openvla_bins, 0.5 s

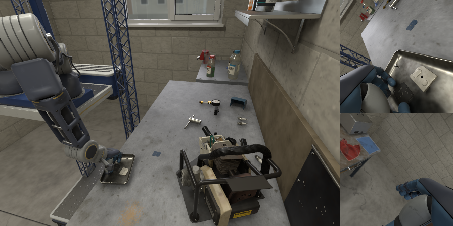R -576 -180 345, 2 86 52, -25 50 -83, 81, tips 13 -10 103, 18 89 104, 3 90 105, -11 90 102. L -225 225 733, 2 86 51, -33 49 -81, 23, tips 13 -14 90, 14 -63 90, 5 -37 60, -8 -34 53. Camera 566, -2 -86 -51

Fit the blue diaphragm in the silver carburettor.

128 128 128 128 128 128 255 128 128 128 128 128 128 128 128 128 128 128 128 128 102 113 128 130 129 98 128 135 129 127 121 129 128 128 130 128 128 130
